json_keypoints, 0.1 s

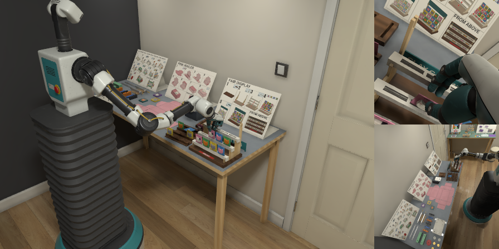R 516 -497 953, 8 15 -99, 99 -7 7, 14, tips 15 32 125, 23 61 125, 7 62 126, -10 40 63, -22 40 56. Base. Camera -744 -1406 1798, 67 58 -47, 66 -76 0
{"arm": {"points": [506.5, -515.4, 1071.5, 499.6, -496.2, 952.0, 533.3, -498.5, 954.5], "thumb": [15.0, 32.5, 124.5], "index": [23.5, 61.1, 125.1], "middle": [6.6, 61.6, 125.5], "ring": [-9.8, 39.9, 62.8], "little": [-21.6, 39.7, 56.4]}, "base": [0.0, 0.0, 0.000]}

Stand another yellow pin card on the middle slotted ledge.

{"arm": {"points": [508.8, -494.0, 1084.2, 500.8, -475.0, 964.7, 535.3, -477.0, 967.1], "thumb": [15.0, 31.8, 124.7], "index": [23.4, 61.9, 125.1], "middle": [6.6, 61.7, 125.5], "ring": [-9.9, 40.2, 64.2], "little": [-21.6, 39.8, 57.9]}, "base": [0.0, 0.2, 0.000]}
